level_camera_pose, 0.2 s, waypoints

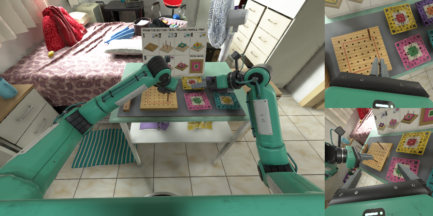R 175 379 458, -67 58 46, 73 41 55, 110. L 30 454 507, 21 89 42, 90 0 -45, 5. Base. Camera 558, 0 76 65, 100 0 0
R544595365433558546573541555110 L508614377521589542590500455005 B500500500

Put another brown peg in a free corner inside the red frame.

L508616377520589542590500455000
